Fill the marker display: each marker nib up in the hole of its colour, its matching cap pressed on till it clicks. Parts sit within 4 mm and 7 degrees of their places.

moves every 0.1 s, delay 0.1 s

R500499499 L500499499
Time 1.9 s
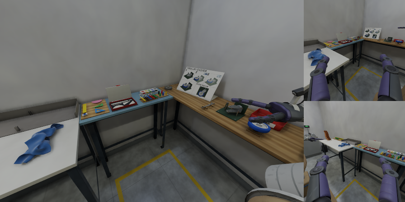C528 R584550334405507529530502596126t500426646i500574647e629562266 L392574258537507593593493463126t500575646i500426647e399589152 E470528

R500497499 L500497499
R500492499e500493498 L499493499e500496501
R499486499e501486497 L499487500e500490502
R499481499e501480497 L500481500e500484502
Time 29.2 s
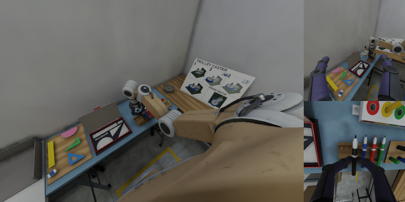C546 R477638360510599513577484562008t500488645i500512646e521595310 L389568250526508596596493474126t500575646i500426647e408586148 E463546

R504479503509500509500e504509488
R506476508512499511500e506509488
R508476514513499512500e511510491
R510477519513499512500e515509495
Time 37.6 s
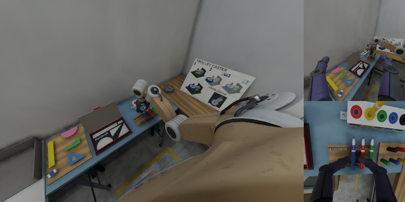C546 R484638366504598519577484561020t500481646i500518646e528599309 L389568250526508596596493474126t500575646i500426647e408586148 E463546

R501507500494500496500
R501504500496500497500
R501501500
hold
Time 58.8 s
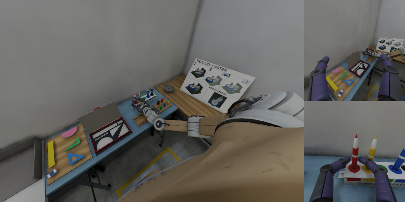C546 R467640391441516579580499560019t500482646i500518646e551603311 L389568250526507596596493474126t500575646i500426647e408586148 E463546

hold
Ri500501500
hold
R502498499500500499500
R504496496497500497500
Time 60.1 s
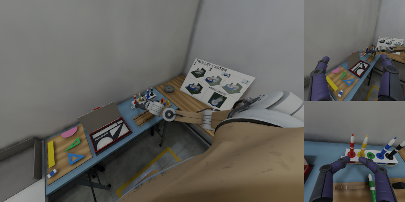C546 R477634381453554570581495559020t500482646i500518647e568598317 L389568250526507596596493474126t500575646i500426647e407586148 E463546

R517490493486501487500
R517491494486502486500
R519494496486502486500
R519498497485502487500
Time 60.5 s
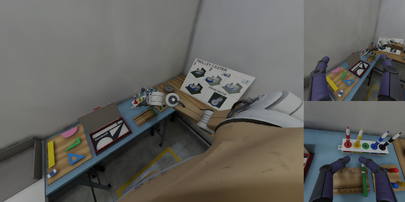C546 R485630378468576557580490559020t500482646i500519647e559602312 L389568250526508596596493474126t500575646i500426647e407586148 E463546

R517502496484502487500
R514504495484501486500
R512505495485501486500
R511507497485501486500
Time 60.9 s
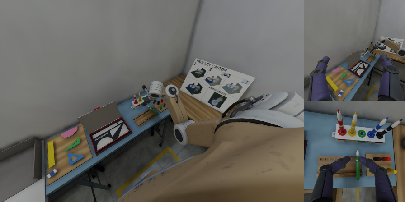C546 R493632376484590540579488560020t500482646i500519647e533603306 L389568250526508596596493474126t500575646i500426647e408586148 E463546

R510509499485501486500
R508511500486501487500
R506512501488501488500
R505512502490501490500
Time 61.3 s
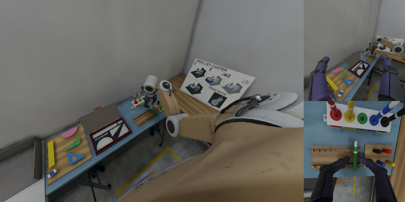C546 R496637376500597523578486561020t500482646i500519647e528598312 L389568250526508596596493474126t500575646i500426647e408586148 E463546

R504510501492501492500
R503507501494501495500
R502504500496501497500
R502501500
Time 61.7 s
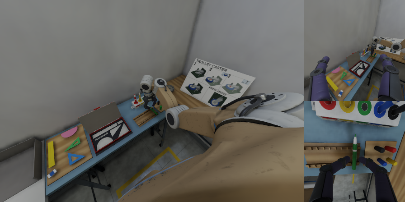C546 R497641376511599511577484562020t500482646i500519647e528592320 L389568250526507596596493474126t500575646i500426647e408586148 E463546

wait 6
R501499499
hold
hold
R501499500
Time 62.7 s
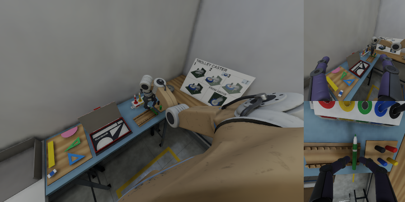C546 R497642376511599511577484562020t500482646i500519647e528592320 L389568250526507596596493474126t500575646i500426647e408586148 E463546

hold
R501499500
R501502500498500499500
R501506501496500497500
R501508502494501495500
R503509502493501495500
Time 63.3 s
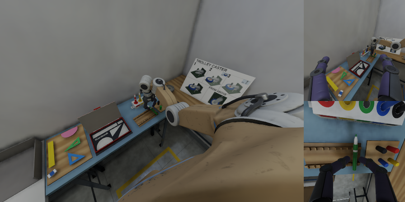C546 R497643376513599508577484562020t500482646i500519647e528590322 L389568250526507596596493474126t500575646i500426647e408586148 E463546

R502509501494501496500
R503510501495501496500
R504509501
R504507501t500505500i500495500
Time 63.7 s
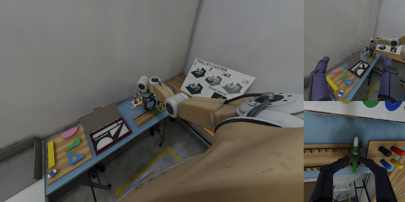C546 R497648377521598499576484563020t500482646i500519647e527583328 L389568250526508596596493474126t500575646i500426647e408586147 E463546

R502504500
R501501499500500500500t500506500i500495500
Rt500505500i500495500
Rt500503499i500496499
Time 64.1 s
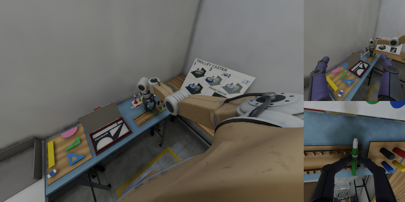C546 R498650377522598498577484562012t500486646i500515647e527581329 L389568250526507596596493474126t500575646i500426647e408586147 E463546

Rt500508496i500487494
R502498499t500513493i500479489
R500490498502499502500t500514493i500478489
R499482497504499504500t500515493
